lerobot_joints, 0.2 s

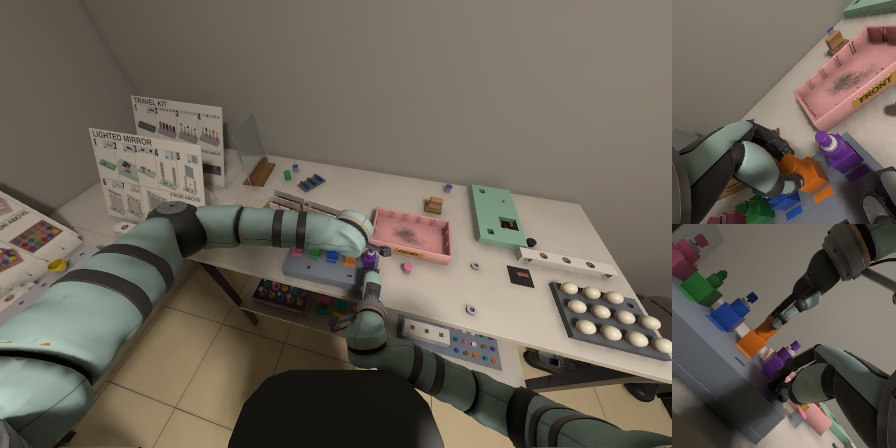R joints 14 21 -61 114 -20 -105 113, 396 -94 53, 56 -15 -82, 79 -21 58, 0, tips 13 44 102, 22 40 103, 4 37 100. L joints 76 23 -80 97 65 -98 121, 467 -44 107, 0 0 -100, -100 7 0, 23, tips 13 -21 105, 20 -57 105, 5 -57 105. Torso joints 291. Base. Head 0 45. Camera 113 0 616, 65 0 -76, 0 -100 0
{"right_j1.pos": 14.1, "right_j2.pos": 21.2, "right_j3.pos": -60.7, "right_j4.pos": 113.8, "right_j5.pos": -20.1, "right_j6.pos": -104.9, "right_j7.pos": 112.6, "right_grip.pos": 0, "right_thumb_x.pos": 12.6, "right_thumb_y.pos": 43.7, "right_thumb_z.pos": 102.2, "right_index_x.pos": 21.8, "right_index_y.pos": 39.6, "right_index_z.pos": 102.8, "right_middle_x.pos": 3.6, "right_middle_y.pos": 36.6, "right_middle_z.pos": 100.1, "left_j1.pos": 75.6, "left_j2.pos": 22.8, "left_j3.pos": -80.3, "left_j4.pos": 97.2, "left_j5.pos": 65.0, "left_j6.pos": -97.9, "left_j7.pos": 121.3, "left_grip.pos": 28, "left_thumb_x.pos": 12.9, "left_thumb_y.pos": -21.4, "left_thumb_z.pos": 104.7, "left_index_x.pos": 20.3, "left_index_y.pos": -56.7, "left_index_z.pos": 105.3, "left_middle_x.pos": 5.4, "left_middle_y.pos": -56.9, "left_middle_z.pos": 105.3, "t1.pos": 290.7, "forward.pos": 0.0, "left.pos": 0.0, "turn_left.pos": 0.0, "pan.pos": 0.1, "tilt.pos": 45.0}

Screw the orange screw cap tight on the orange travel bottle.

{"right_j1.pos": 14.1, "right_j2.pos": 21.2, "right_j3.pos": -60.6, "right_j4.pos": 113.6, "right_j5.pos": -20.0, "right_j6.pos": -104.7, "right_j7.pos": 112.7, "right_grip.pos": 0, "right_thumb_x.pos": 8.5, "right_thumb_y.pos": 36.1, "right_thumb_z.pos": 104.4, "right_index_x.pos": 24.5, "right_index_y.pos": 38.7, "right_index_z.pos": 102.7, "right_middle_x.pos": 2.6, "right_middle_y.pos": 41.4, "right_middle_z.pos": 104.1, "left_j1.pos": 75.6, "left_j2.pos": 22.8, "left_j3.pos": -80.3, "left_j4.pos": 97.1, "left_j5.pos": 65.0, "left_j6.pos": -97.8, "left_j7.pos": 121.2, "left_grip.pos": 26, "left_thumb_x.pos": 12.9, "left_thumb_y.pos": -22.4, "left_thumb_z.pos": 104.7, "left_index_x.pos": 20.3, "left_index_y.pos": -55.7, "left_index_z.pos": 105.3, "left_middle_x.pos": 5.4, "left_middle_y.pos": -55.9, "left_middle_z.pos": 105.3, "t1.pos": 290.5, "forward.pos": 0.0, "left.pos": 0.1, "turn_left.pos": 0.0, "pan.pos": 0.1, "tilt.pos": 45.0}
